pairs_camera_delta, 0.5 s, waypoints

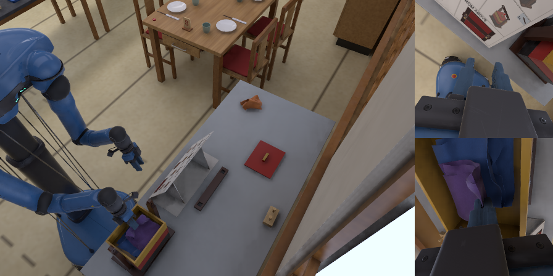R -329 394 1339, 33 71 63, -77 -19 61, 3. L -337 138 1483, 29 69 66, -6 71 -71, 31. Base. Camera 1531, 0 -58 -82

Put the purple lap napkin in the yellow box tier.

R: position x=-4 y=+4 z=+12 rotation rx=+0.8 ry=-1.1 rz=+0.7 grip=-2 | L: position x=+0 y=+0 z=+0 rotation rx=-0.2 ry=-0.1 rz=+0.2 | base forward=+0 left=+0 turn_left=+0.0
